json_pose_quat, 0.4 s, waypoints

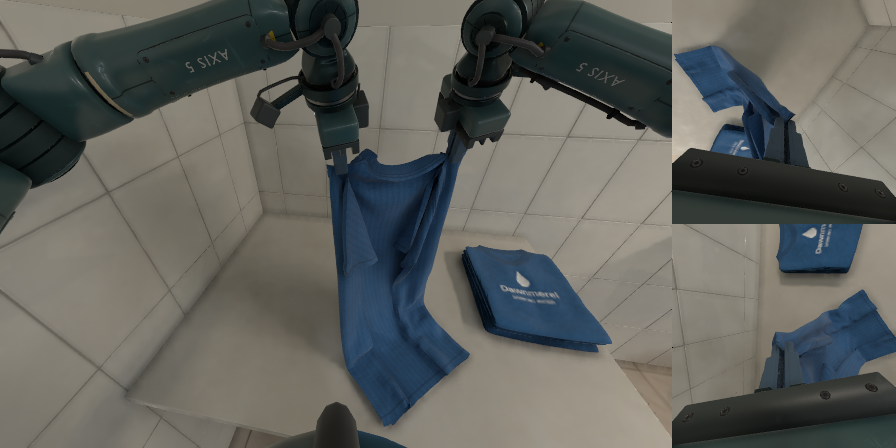R 545 -214 1292, 45 -19 -87, -89 -18 -42, 4. L 502 -7 1288, 42 -11 -90, 90 17 40, 3. Base. Head 0 36. Camera 116 0 1445, 81 0 -59, 0 -100 0
{"right": {"position": [0.545, -0.214, 1.292], "rotation": [0.076, -0.730, 0.635, -0.240], "gripper": 0.004}, "left": {"position": [0.502, -0.007, 1.288], "rotation": [0.202, 0.637, 0.737, 0.099], "gripper": 0.003}, "base": [0.000, 0.000, 0.000], "head": [0.001, 0.629]}

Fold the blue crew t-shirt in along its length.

{"left": {"position": [0.502, -0.007, 1.289], "rotation": [0.205, 0.631, 0.742, 0.097], "gripper": 0.004}, "head": [0.003, 0.629]}
